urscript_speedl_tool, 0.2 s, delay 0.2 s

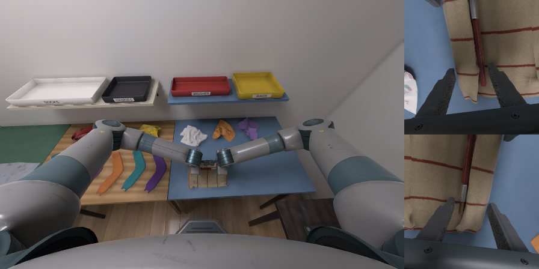R 96 781 367, -4 95 31, -1 -31 95, 61. L -29 779 367, 3 95 31, 0 31 -95, 60. Base. Head 0 52. Camera 807, 0 79 62, 100 0 0

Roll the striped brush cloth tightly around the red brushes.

speedl(in_tool([-0.003, 0.008, 0.020, 0.46, 0.00, 0.02]), a=5) # right
rq_move(128) # right
speedl(in_tool([-0.002, -0.009, 0.020, -0.47, 0.00, -0.01]), a=5) # left
rq_move(135) # left
set_base([0.000, 0.000, 0.00])
set_head([0.00, 0.00])
